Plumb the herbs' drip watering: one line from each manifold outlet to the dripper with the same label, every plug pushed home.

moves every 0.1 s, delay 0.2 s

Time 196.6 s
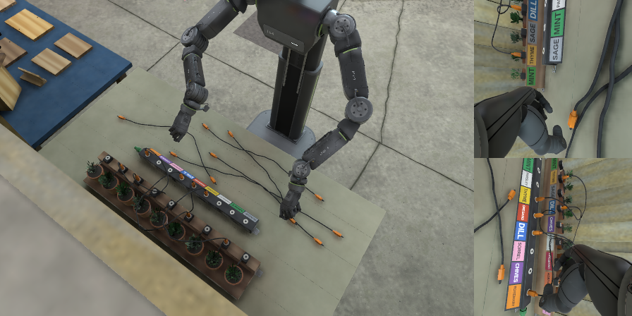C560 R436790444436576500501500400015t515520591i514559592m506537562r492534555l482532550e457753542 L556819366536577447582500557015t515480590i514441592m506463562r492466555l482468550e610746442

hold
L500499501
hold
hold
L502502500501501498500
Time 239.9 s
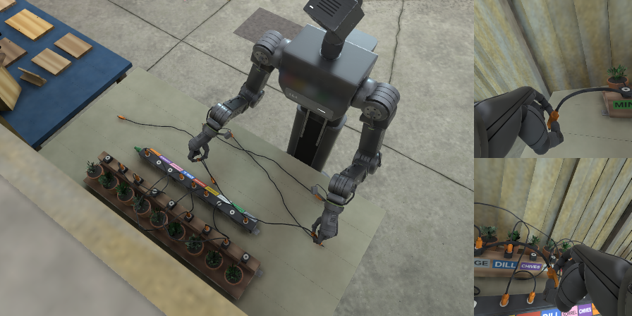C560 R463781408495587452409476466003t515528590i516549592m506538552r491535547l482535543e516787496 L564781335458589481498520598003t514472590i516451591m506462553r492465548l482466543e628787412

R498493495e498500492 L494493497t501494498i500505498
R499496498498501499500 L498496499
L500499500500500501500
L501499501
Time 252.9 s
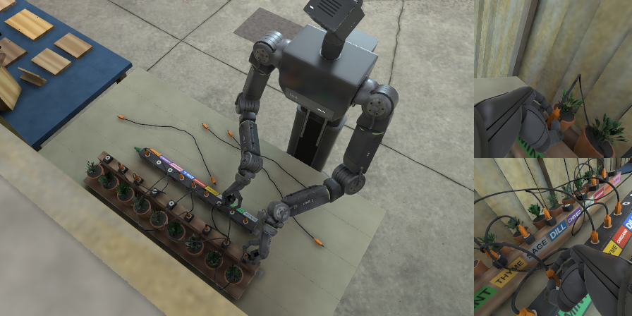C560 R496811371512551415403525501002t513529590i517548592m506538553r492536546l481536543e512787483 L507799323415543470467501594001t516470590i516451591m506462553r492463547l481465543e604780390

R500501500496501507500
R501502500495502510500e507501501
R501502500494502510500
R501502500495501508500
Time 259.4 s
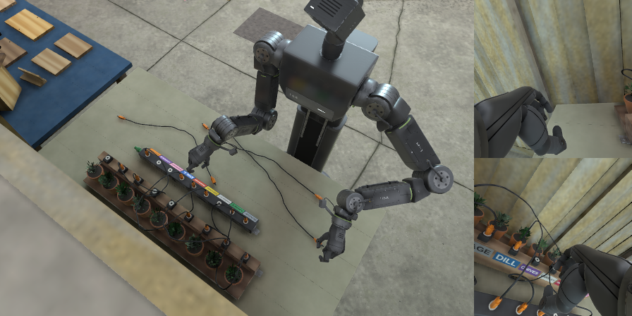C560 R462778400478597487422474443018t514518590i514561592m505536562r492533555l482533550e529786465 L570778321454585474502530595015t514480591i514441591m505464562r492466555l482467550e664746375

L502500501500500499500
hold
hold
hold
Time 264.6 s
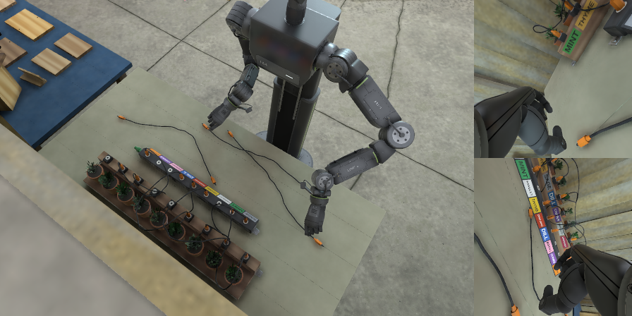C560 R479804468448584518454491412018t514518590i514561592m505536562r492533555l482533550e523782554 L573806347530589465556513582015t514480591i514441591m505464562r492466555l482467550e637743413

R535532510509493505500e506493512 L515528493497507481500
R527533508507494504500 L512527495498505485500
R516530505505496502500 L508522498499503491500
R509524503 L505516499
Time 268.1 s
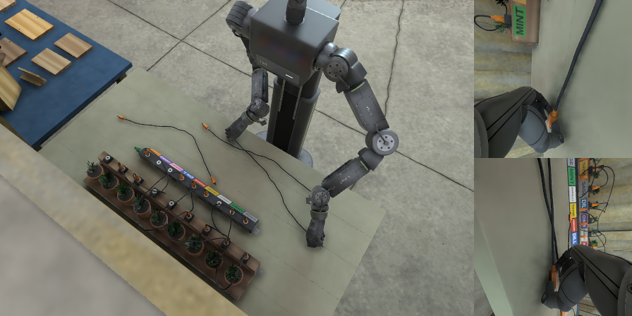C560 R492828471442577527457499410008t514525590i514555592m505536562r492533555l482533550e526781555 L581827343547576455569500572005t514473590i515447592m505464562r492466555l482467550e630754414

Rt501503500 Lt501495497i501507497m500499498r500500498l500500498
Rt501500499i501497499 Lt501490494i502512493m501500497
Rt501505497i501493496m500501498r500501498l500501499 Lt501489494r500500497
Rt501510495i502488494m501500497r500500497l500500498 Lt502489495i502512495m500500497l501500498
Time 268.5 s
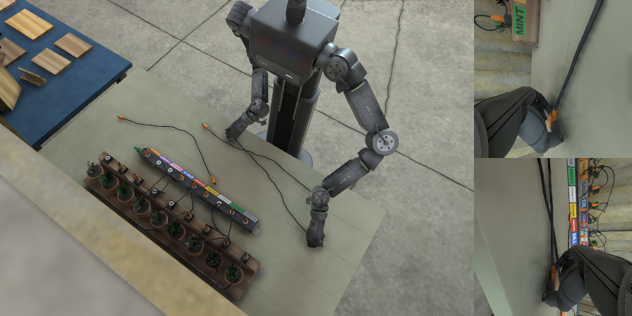C560 R492828471442577527457499410006t514526590i515554592m505536562r492533555l482533550e526781555 L581828343547576455569500572003t514472589i515448591m505464561r492466554l482467549e630754414

Rt502511495i502488495l501500498 Lr500500498
Rt503511496m500500497r500500498l501500498 Lm500500497r500500498l501500498
Rt503512495r500500498l501500498 Lr500500498l500500498
R499499501m500500497r500500498l500500498 L499499502
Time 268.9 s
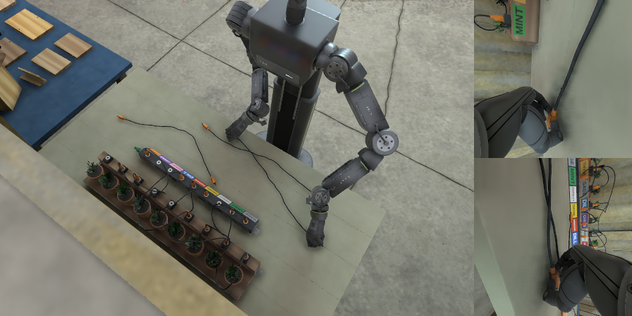C560 R492828471442577527457500410002t513528589i515550589m506536559r492533553l482533548e526781555 L581828343547576455569500572002t514471589i515450591m505464557r492466552l483467547e630754414

R499494500i502491497r500500498l500500498 L498495503m500500498r500500498l500500498
R497485497t503512494m500500497r500500498l500500498 L495487504t501488494i502512494r499500498
R493475493t502511495i501492497r500500498 L490477506t501489495i502510495m500499498l500499498
R485467488497502499500t501507497i499496499m500500498r500500498l500501498 L483468507500499503500t500493497i501506497r500499498
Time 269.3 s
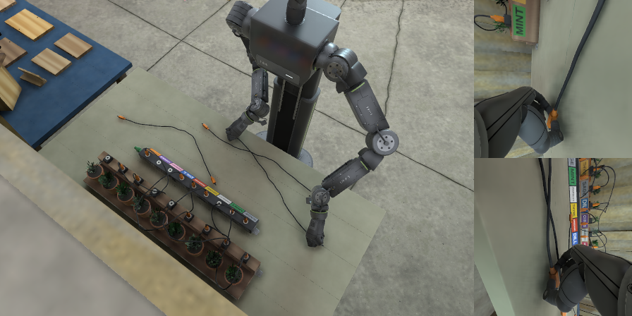C560 R492827471442577527458500409002t515528590i516550590m505536556r492533550l482533546e526781555 L581827343547576455569500572002t515471590i515450591m506464555r492466550l482467545e630753414

R474460484491505496500t501505498i499497500m500501498r500501498 L474461509502496509500t500495498i501505498m500499499r500499499e503487493
R466458481486508494500t501506497 L468459509503494515500m500499499r500499499l500499499e501488492
R462460481483510492500l500501499 L465461509504492518500r500499499
R462464482482511491500t501507497i501494498m500501500r499501499 L465465508504491520500t500493497i501506497
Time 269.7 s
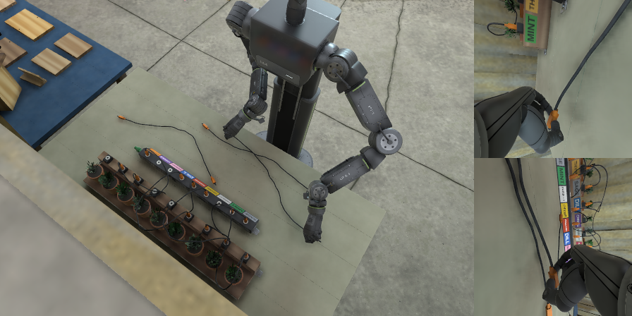C560 R486816466445580525454496411003t515528590i515550591m505537553r492534548l482534544e526783550 L575816345543579457567503574003t515472590i515450591m505463553r492466548l482466543e632749412

R462468483481511491500e488509478 L466468507504491520500t500494498i501505498r500499500l500499500
R462470484480511492500e481509479 L467471507504491520500r499499500
R463473484480511492500e475509480 L467472508505491520500
R463474485481512492500e473509479 L467474508505491520500
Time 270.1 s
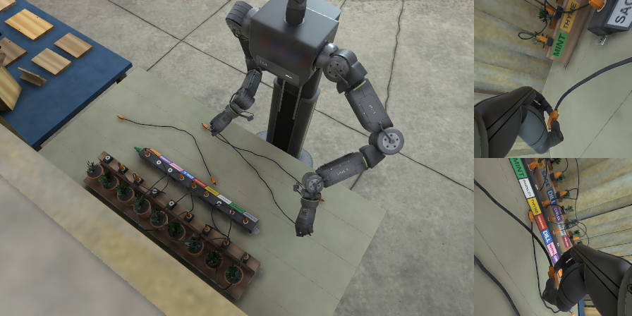C560 R474804459456589513443484420003t515528590i515550591m505538553r491535547l482535543e522786543 L562805348528589465557514581003t514472590i515450591m505462553r492465547l482465543e630749411

R463475485481512491500 L467475507504491520500
R462475485481511491500 L467475506504491520500
R463477485481511491500e482504474 L467476506504491520500
R462477486481511492500t501508496r500501500e473503478 L467476507504491520500
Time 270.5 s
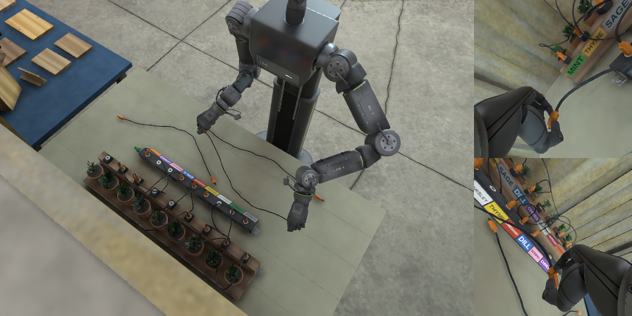C560 R461796453467594498430474434003t515528591i515550591m505538553r491535547l482535543e514788535 L550797350509596472544521587003t514472591i515450591m505462553r491464547l482465543e627751410

R461477485481511491500i501495498e471502478 L466477507504491520500
R459477485480511491500e474501475 L464476508504491521500
R458477484480512491500e479499470 L462476508504491521500
R459478484482511492500t501509495i501494497e476498473 L463477507504491519500t501494496i501506497
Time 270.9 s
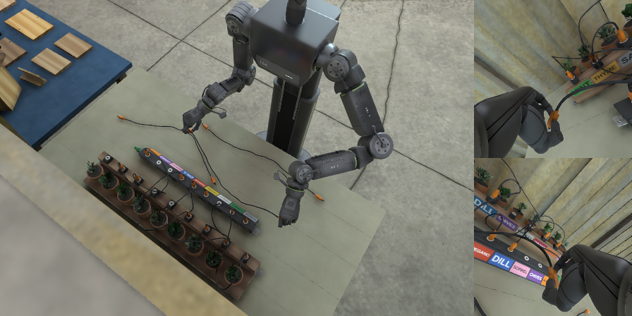C560 R449788447475595480419469450003t515528590i515550591m505538553r491536547l482535543e505789527 L538789352489597477529525592003t514472591i515450591m505462553r491464547l482465543e621756410

R463479485484510493500t501510495i501492497e467496481 L466479507503492517500t501492496i501507497
R469483488487507495500t501511494i502491496e462495491 L471482506502494513500t501491495i501508496
R475486491490506496500t501510495i502492497e463495498 L477486506502496510500t501493496i501507496
R483491495t501507496i501495498e472496501 L484491504501498506500t501495498i501505498
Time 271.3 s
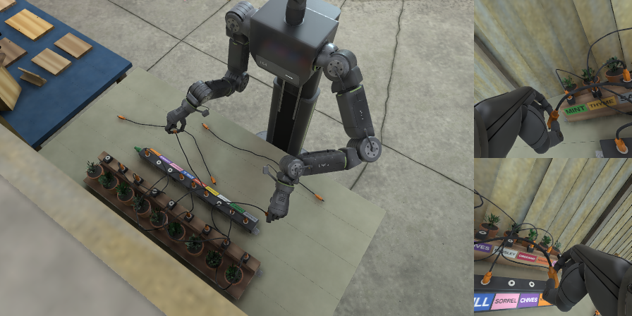C560 R435781440481591464411469467003t515528590i515550591m505538553r491536547l482535543e495788519 L525781354471593480514525596003t515471590i515450591m505462553r491464547l482465543e612761410

R491494498497502499500e484497501 L492495503501499504500
Re494499501
R500499501499500500500 Lt500494497
R501499501
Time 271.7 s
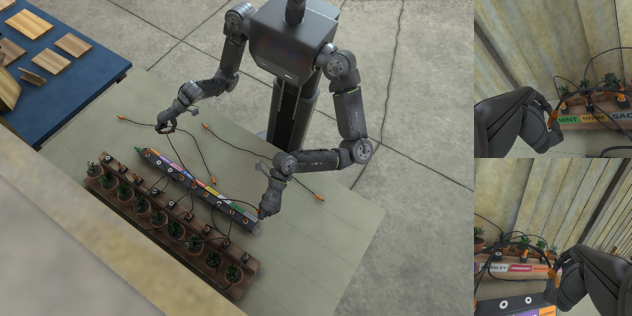C560 R429778438482589459409469473003t515528590i516550592m505538553r491536547l482535543e488787520 L520778355464591480509525597003t515472590i515450591m505462553r491464547l482465543e609762410

L500499501
hold
hold
Re490498505
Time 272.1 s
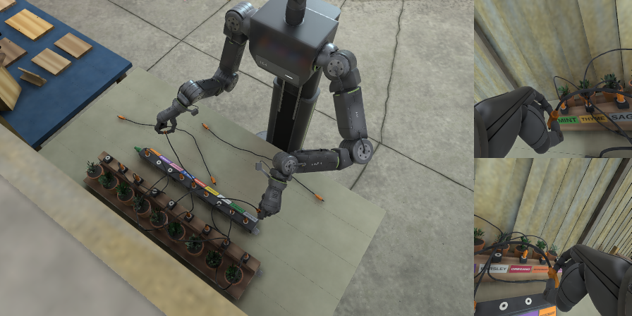C560 R429778438482589458409469473003t515528590i516550591m505538553r491536547l482535543e488787520 L520778355464591480509524597003t515472590i515450591m505462553r491464547l482465543e609762410

Re472494516
Re455488525
R500500501t501508496e447481528
Rt501509495i501493497e445476527
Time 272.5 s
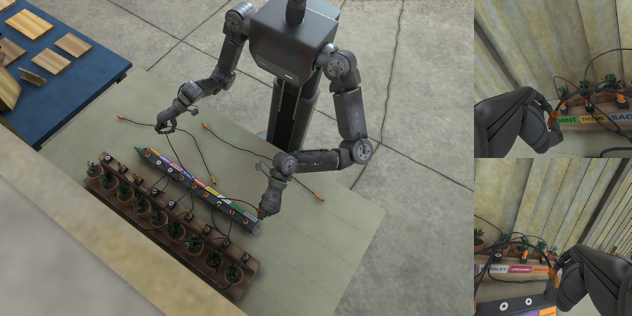C560 R430778438482589458409469474003t515528590i516550592m505538553r491536547l482535543e481786524 L520778355464591480509524597003t515472590i515450591m505462553r491464547l482465543e609762410

Rt501511494i501492496e446471524
R501500502t501512494i501491496e448468520
Rt502513493i502489495e457470515
Rt502514492i502488494
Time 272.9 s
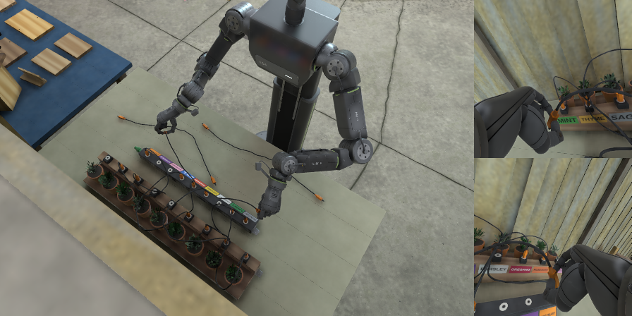C560 R429778438481589458409468474003t514529590i515550591m505538553r491536547l482535543e463777533 L520778355464591480509524597003t515472590i515450591m505462553r491464547l482465543e609762410

hold
Rt502512494i501491496 L501499501
Rt502508496i501495498
Rt502507497i501495499
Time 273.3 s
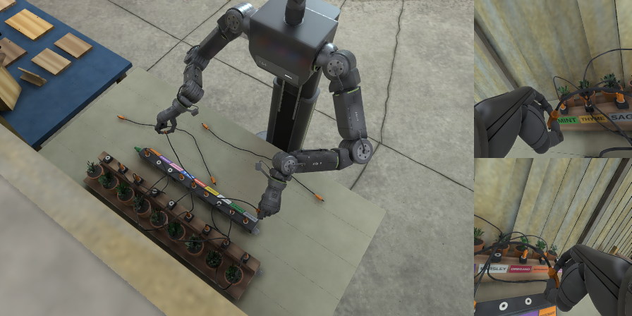C560 R429778438482589458409469474002t514529590i515549591m505538553r491536547l482535543e457772535 L520778355464591480509524597003t515472590i515450591m505462553r491464547l482465543e609762410

hold
hold
Ri501494497
hold
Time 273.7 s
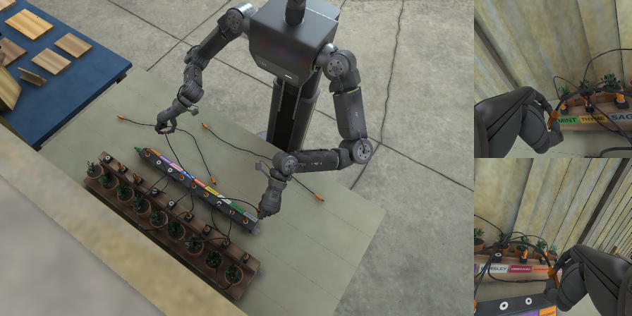C560 R429778438482589458409469473003t515529590i515550592m505538553r491536547l482535543e457772535 L520778355464591480509524597003t515472590i515450591m505462553r491464547l482465543e609762410

R499500498499500499500t500509495i501492496 L499500502500499501500t500492496i501507496
R494500490497501499500t501512494i502490495 L493504507501499503500t501490495i502510495
R488500479493503498500 L485510512502497507500
R481500467488504497500i502490495e504504473 L476516519504496512500t501489495
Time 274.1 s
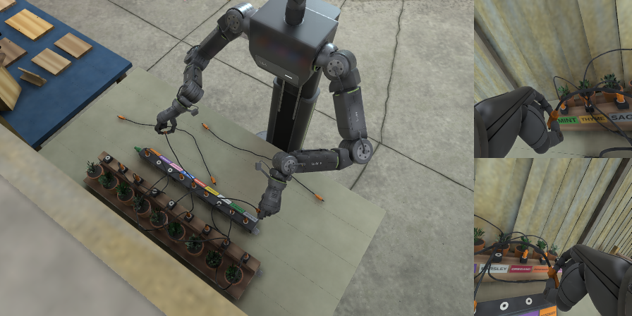C560 R429778437483589457408469474002t515529590i515550592m505538553r491536547l482535543e457772534 L519779356463591480508524597003t514471590i515450591m505462553r491464547l482465543e608763410

R476500459484506495500t502513492i501488493e506505467 L471520523505494516500i501510495
R475501455482506495500t502515491i501486492e508504463 L468522525506494518500
R476501455481507495500t503518489i502484490e511505461 L468523525507493519500
R478501455480507495500t504519487i503482488e512504461 L469523524507494520500
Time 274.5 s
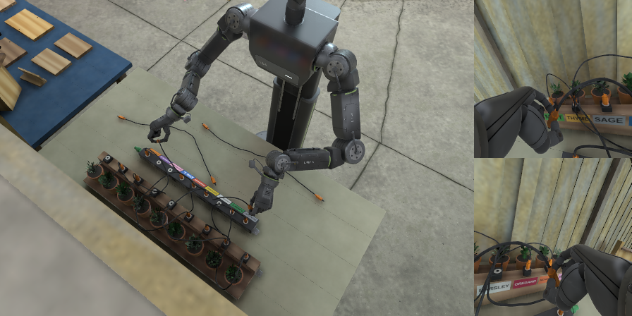C560 R421778424484582445406471484002t514530590i517550591m505538553r491536547l482535543e459774524 L510785363450585483499519598002t514471590i516450591m505462553r491464547l482465543e602770416

R480502455480507495500t504521485i504480487e513502459 L470523523507493520500
R481503453480507495500t504523484i505480486e515499456 L470524523506493520500
R486505452480507495500e518498454 L469526523506493519500
R497510452480507495500t504522485e520496455 L469528524506494519500
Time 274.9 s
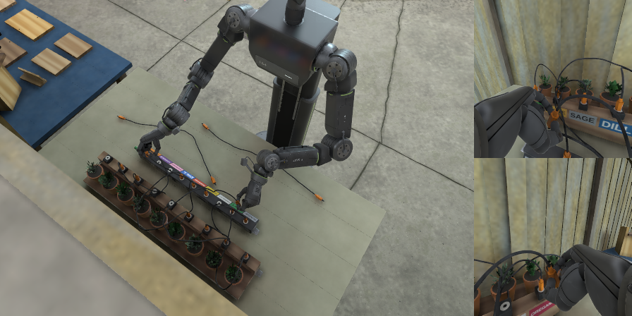C560 R414779408483569429403475498001t515530590i515550591m505538553r491536547l482535543e463774510 L498793370433573485488510599002t514471590i516450592m505462553r491464547l482465543e595778426

R509516456482506495500e517495462 L470530522506494517500
R516524467486504496500e512494473 L473529520505496513500t502489494i501511494e476510525
R516529478491503498500e509496482 L478527516503497508500e481504513
R511529488 L483523512t502487493i502512493e487500503
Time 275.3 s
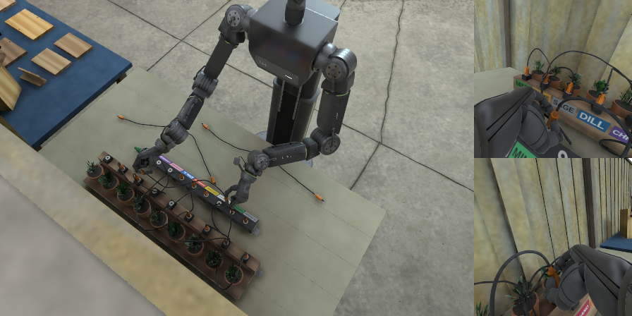C560 R414784392482554418402481509001t515530590i515550591m505538553r491536547l482535543e468773498 L487802377421559484480499598002t514471590i515450591m505462553r491464547l482465543e587784437

R507524493t503520487i504481488 L489519508t501489494i502511494e490499499
R504518496t501515491i503484490m500500499r500501499l500501499 L494514504
R503511498t501511495i502488494 L497508502t502489495
L499504501
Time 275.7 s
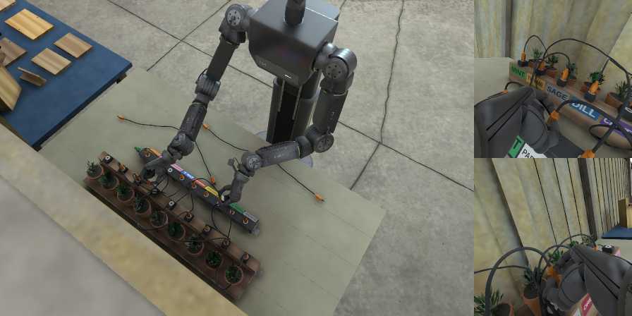C560 R417793388481550416402482512001t515530590i515550591m505538553r491536547l482535543e471773494 L482809381419557484479498598002t514471590i515450591m506462553r491464547l482465543e583784438

hold
R500500501l500500501
hold
hold
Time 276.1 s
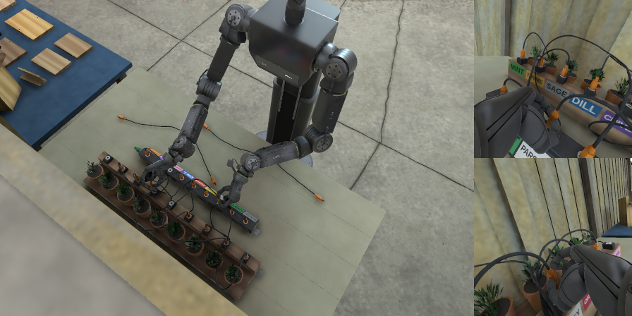C560 R417794388481551416402482512001t513529591i520548592m505538552r492536546l481536542e471773494 L482811381419557484479498598002t514471590i515451591m506462552r491464547l482465543e583784438

hold
hold
R501498501
L501499500
R502498501
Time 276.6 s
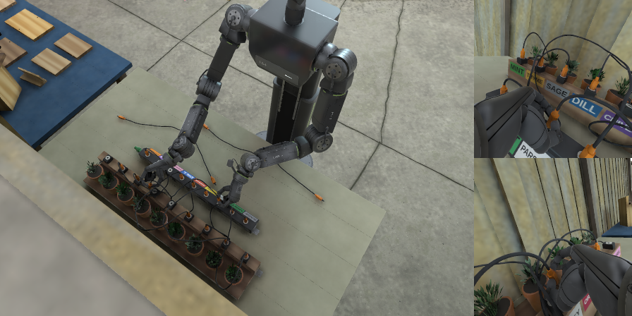C560 R417794388481551416402482512001t513529591i520548592m505538552r492537546l481536543e471773494 L482811381419557484479498598002t514471590i515451592m506462552r491464547l482465543e583784438

hold
hold
hold
hold
R501499500501500494500 L501499501500500501500
